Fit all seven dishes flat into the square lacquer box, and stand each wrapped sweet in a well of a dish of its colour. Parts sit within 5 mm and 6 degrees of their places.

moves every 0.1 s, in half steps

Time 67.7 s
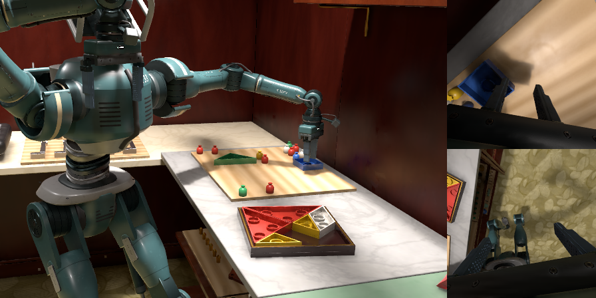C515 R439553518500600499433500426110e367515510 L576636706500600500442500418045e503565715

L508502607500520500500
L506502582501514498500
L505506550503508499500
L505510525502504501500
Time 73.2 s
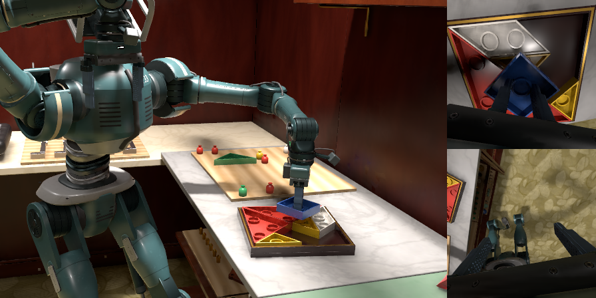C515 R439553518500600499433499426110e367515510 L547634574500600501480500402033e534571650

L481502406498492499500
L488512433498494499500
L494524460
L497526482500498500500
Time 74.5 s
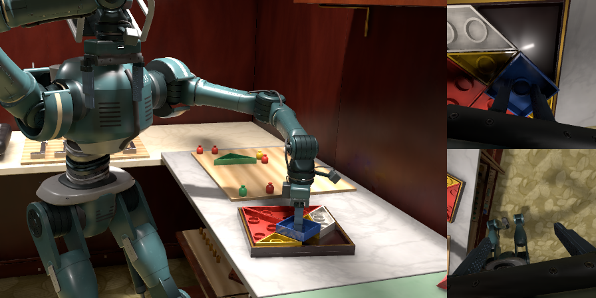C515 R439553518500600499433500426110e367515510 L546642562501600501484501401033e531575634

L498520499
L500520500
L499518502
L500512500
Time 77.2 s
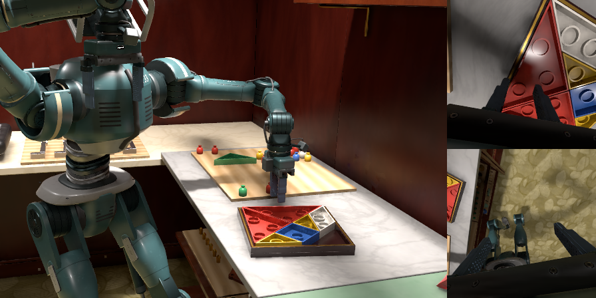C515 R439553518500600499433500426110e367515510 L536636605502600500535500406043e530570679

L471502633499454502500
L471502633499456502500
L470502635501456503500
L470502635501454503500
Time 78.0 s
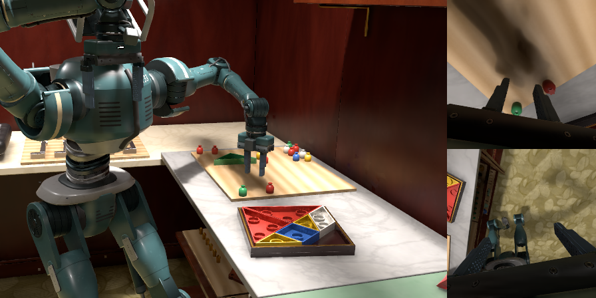C515 R439553518500600499433500426110e367515510 L523636662500600500585500448043e487560725

L471500633500454500500
L471500633500456500500e368472521
L471502633500456500500e377480510
L471502633502456501500e393484500
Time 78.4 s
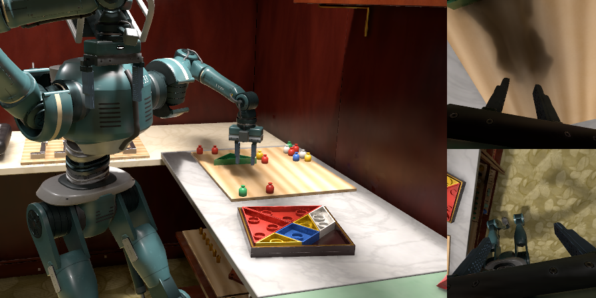C515 R439553518500600499433500426110e367515510 L516636690500600500598500478043e458554730

L471500631502456501500e408488494
L472500623500458500500e428490490
L476502608499462502500e469448486
L479502594499468502500e506414481
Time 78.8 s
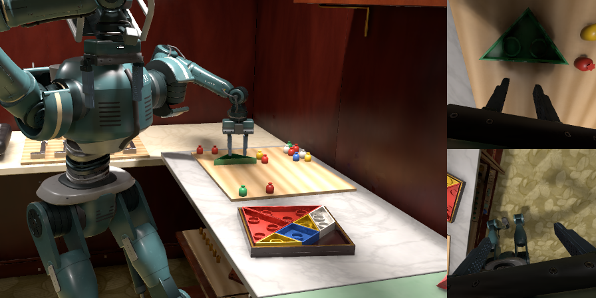C515 R439553518500600499433500426110e367515510 L511636713501600499600499506043e444549728

L484500579502474501500e519420481
L489502553503482499500e517454486
L495510528e514480494
L498510512500496500500e511492499
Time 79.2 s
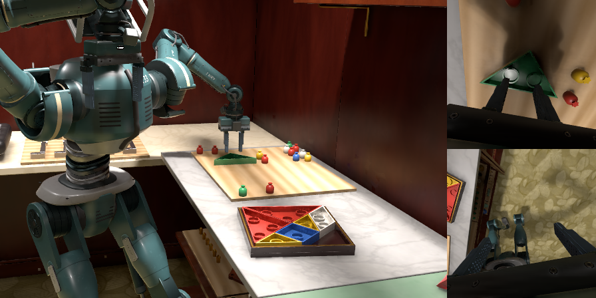C515 R439553518500600499433500426110e367515510 L507637728500600500597500523043e447538725

hold
hold
hold
L504506495500502500500e511496499
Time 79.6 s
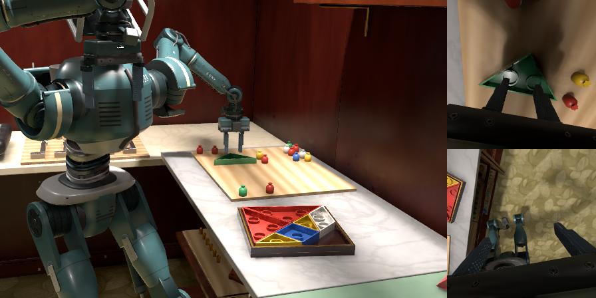C515 R439553518500600499433500426110e367515510 L507637729500600500597500524043e448537725

L506514494e521492498
L504524495e532490498
L501528498e536490499
L500528500e534492498
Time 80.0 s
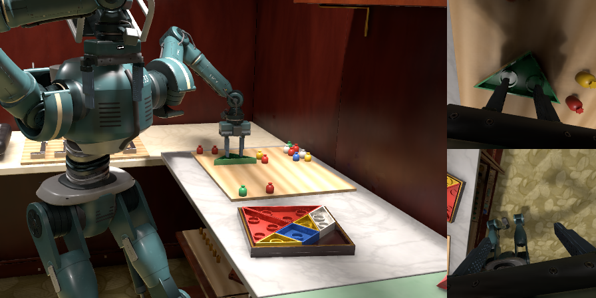C515 R439553518500600499433500426110e367515510 L508642728500600500597500523043e454535725

L500526500e527500500
L500518500e516502501
L500512500e510502501
Le506502500
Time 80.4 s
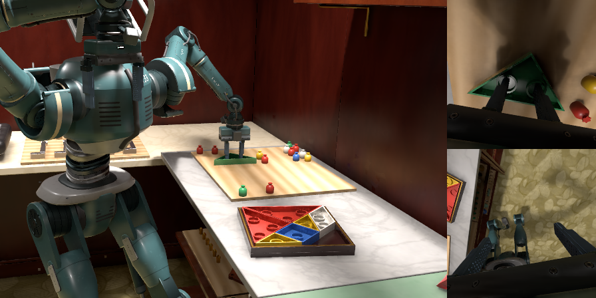C515 R439553518500600499433500426110e367515510 L508646728500600500597500523043e458535725

hold
hold
L500500500500500500460
L500500500500500500460
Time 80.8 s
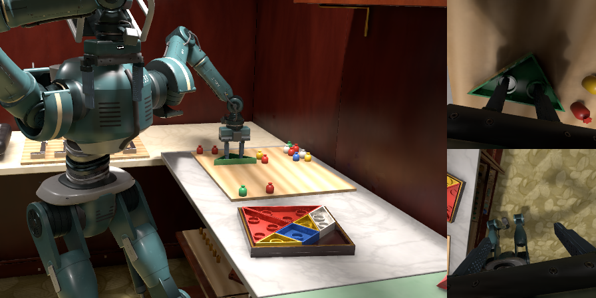C515 R439553518500600499433500426110e367515510 L508646728500600500597500523039e458535725

L502500501500500500461
hold
hold
hold
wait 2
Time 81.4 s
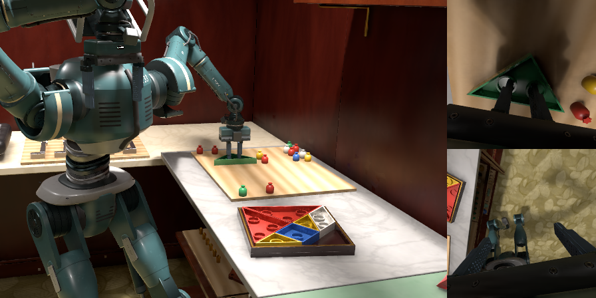C515 R439553518500600499433500426110e367515510 L508646728500600500597500523028e458535725

L500490500
L500478500
L498458499500502500500
L500444494500504500500
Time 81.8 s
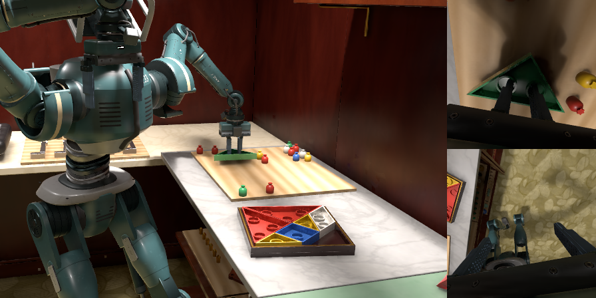C515 R439553518500600499433500426110e367515510 L508640727500600500598500522028e456533724

L508448475500510500500e480478490
L514466454500518500500e496486492
L525484426500530500500e518490495
L532494405500540500500e540496498
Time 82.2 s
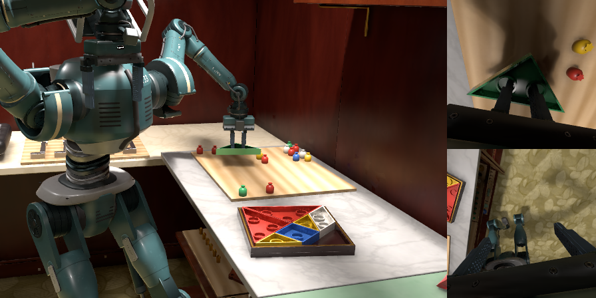C515 R439553518500600499433500426110e367515510 L512634716500600500600500505028e455529722

L539498384500548500500e559502500
L540500374500554500500e571510499
L542500366500556500500e579524502
L544498367498556499500
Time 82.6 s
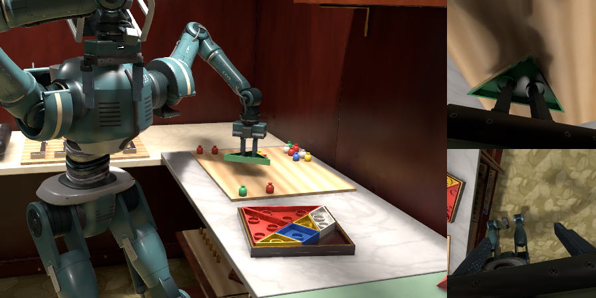C515 R439553518500600499433500426110e367515510 L521633689500600501594501466028e470531722

L543498369498554499500
L541500368500554500500
L541500368501554498500
L543498369499556497500
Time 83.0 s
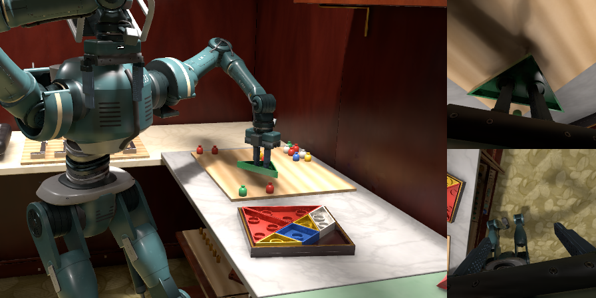C515 R439553518500600499433500426110e367515510 L531634661500600501573501432027e492544719

L543498369498556499500
L543498369498554499500
L544500367500554500500
L541500368500554500500e583610402
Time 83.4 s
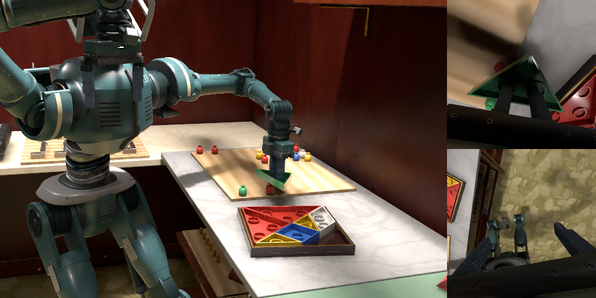C515 R439553518500600499433500426110e367515510 L540634633499600500540501408027e514568706

L541500370498556499500e571590386
L541496368499556497500
L541498368499556497500
L541500368499554497500
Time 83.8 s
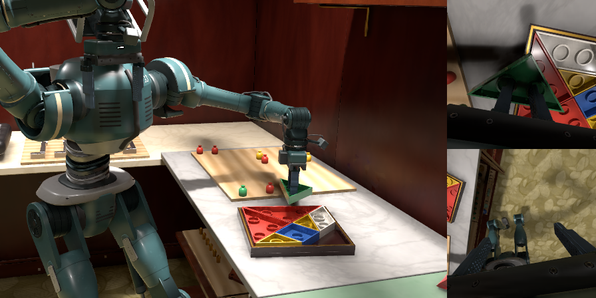C515 R439553518500600499433500426110e367515510 L550633606500600500500500400027e527584680

L541500368501554498500
L543500369501554498500
L543500371498554499500
L542500375498554499500
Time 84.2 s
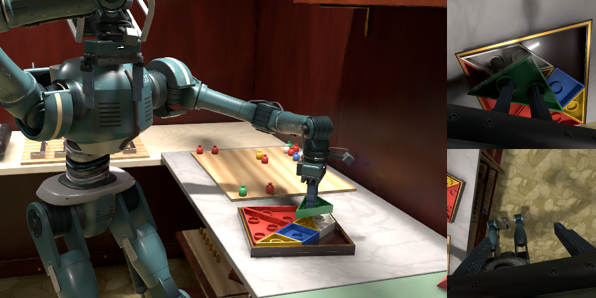C515 R439553518500600499433499426110e367515510 L559634578499600501461500408027e531587650

L537500388499548497500
L532502405497540497500
L524514436497526497500
L516526461499516497500
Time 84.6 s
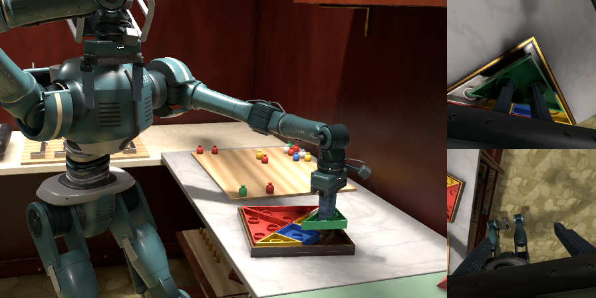C515 R439553518500600499433500426110e367515510 L564635560499600501439500421027e528582626

L509530484499508497500
L506524495
hold
hold
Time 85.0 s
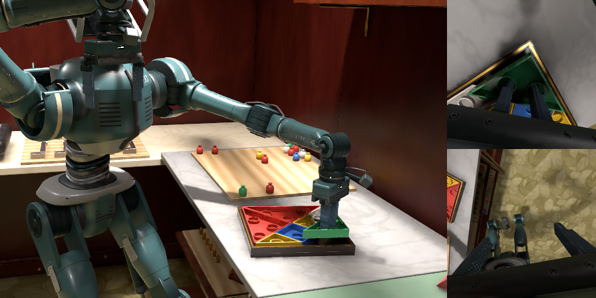C515 R439553518500600499433500426110e367515510 L565639559500600500437500423027e526583623

L500500500
hold
L500502500
L504506501
L506510502501500503500
L506512502
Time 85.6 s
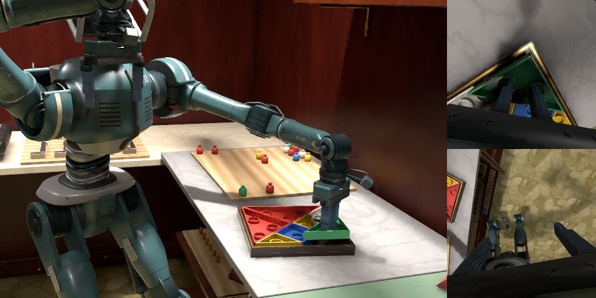C515 R439553518500600499433500426110e367515510 L566641559499600500437500422027e526583622

L503514499
L500518500
L500520500
L500518500
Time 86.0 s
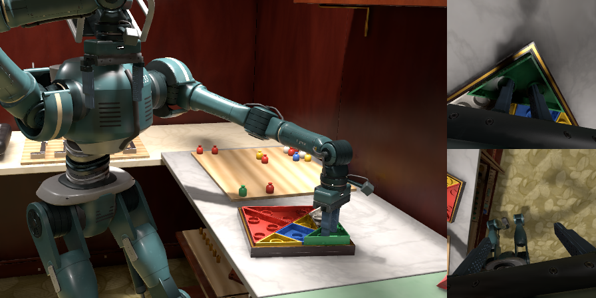C515 R439553518500600499433500426110e367515510 L566645559499600501437500423027e525585621

L500516500
L500512500
L500506500
L500502500
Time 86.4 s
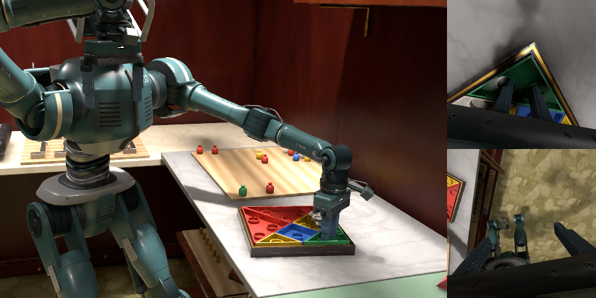C515 R439553518500600499433500426110e367515510 L566647559499600501437500423027e524586620

hold
hold
L500502500500498500511
hold
hold
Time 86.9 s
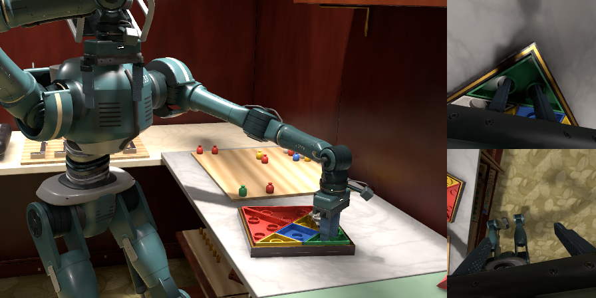C515 R439553518500600499433500426110e367515510 L566647559500600501437501422038e524586620

hold
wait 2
L500490500
L500476500
L500456500
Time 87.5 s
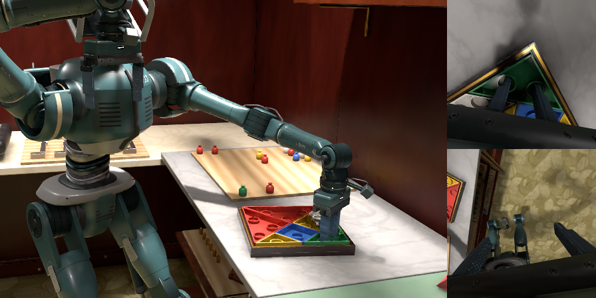C515 R439553518500600499433500426110e367515510 L566645559499600501437500422038e525585621

L499446502500502500483
L492452512498506499500
L481470526497514497500
L470486549495522494500
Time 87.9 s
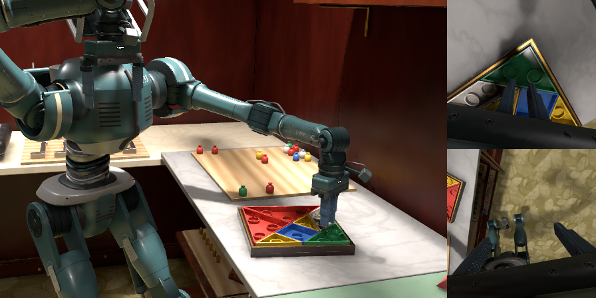C515 R439553518500600499433500426110e367515510 L564636562501600500433500425021e528583628

L459496565494530494500
L449500581492536493500
L441502593488542492500
L434502603485548493500
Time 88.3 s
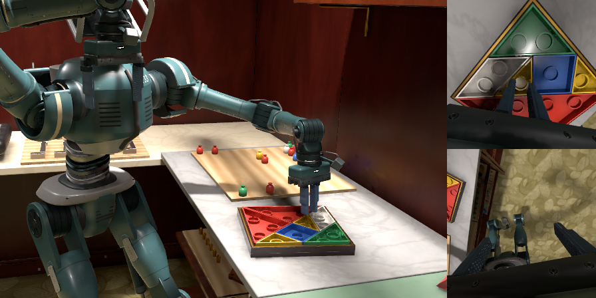C515 R439553518500600499433500426110e367515510 L554635578506599492417501445021e532586655

L427502611485552493500
L425502617485554495500
L425502619482556496500
L425502617482556498500
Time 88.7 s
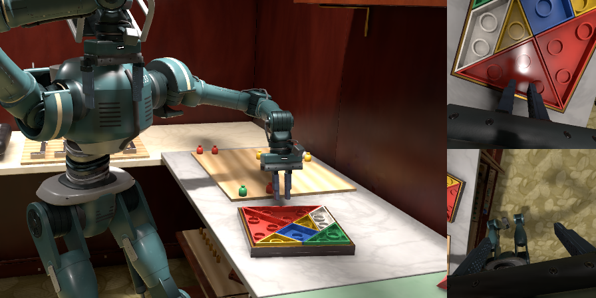C515 R439553518500600499433500426110e367515510 L538635602505597478402501481021e524581689

L423502616481556500500
L425502617483556501500
L429500614482554503500
L437500602484548503500
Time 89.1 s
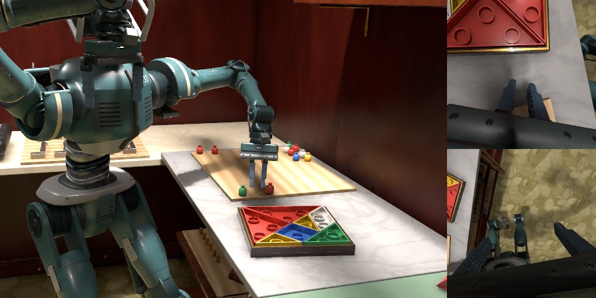C515 R439553518500600499433500426110e367515510 L522635627493594466402500521021e506558713

L451500581486538504500e430428537
L465500558491526503500e449460524
L482502532495516503500
L491502516
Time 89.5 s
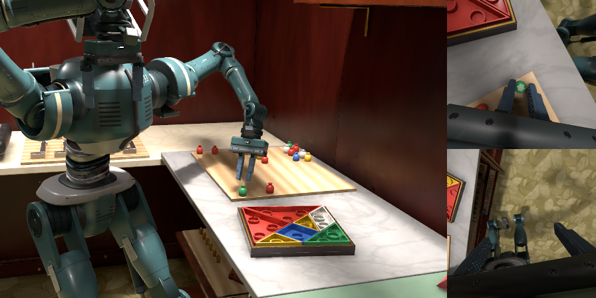C515 R439553518500600499433500426110e367515510 L513635640483591462409500541021e494547719

hold
hold
hold
L504508501500502500500
L506516500
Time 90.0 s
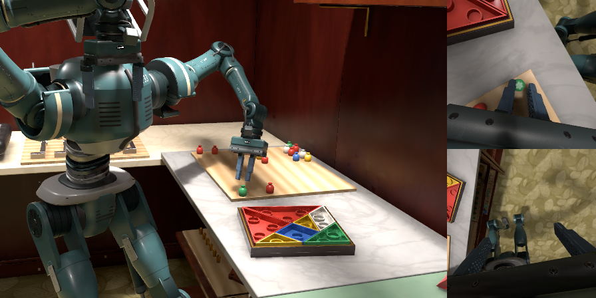C515 R439553518500600499433500426110e367515510 L513636640482591462409500542021e494547719

L504522499
L502522501
L500516500
L500510500
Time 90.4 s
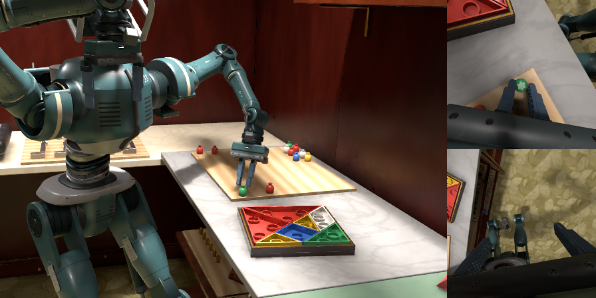C515 R439553518500600499433500426110e367515510 L514640640482591462410500543021e497549718

hold
hold
hold
L500500500500500500479
hold
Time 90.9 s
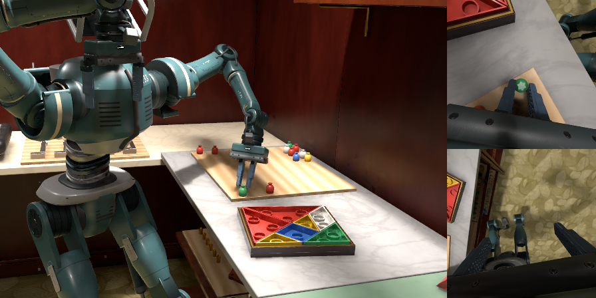C515 R439553518500600499433500426110e367515510 L514640640482591462409500542021e497549718

hold
hold
hold
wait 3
L500490500
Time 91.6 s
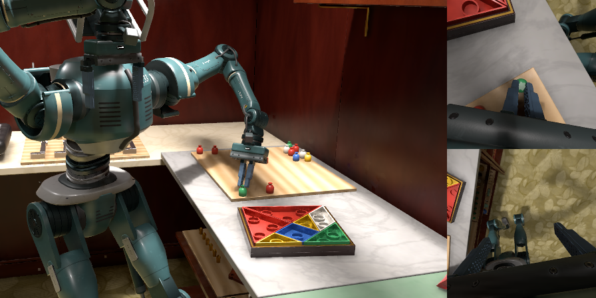C515 R439553518500600499433500426110e367515510 L514641640482591462409500543011e497549718

L500476500
L500454500
L501442498
L506450489
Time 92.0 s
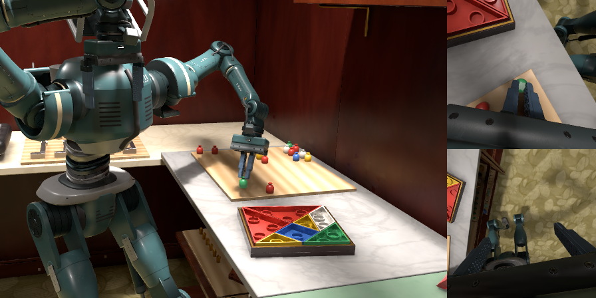C515 R439553518500600499433500426110e367515510 L514632640482591462409500542011e493546719

L513466473
L527482448
L540494425
L554500402
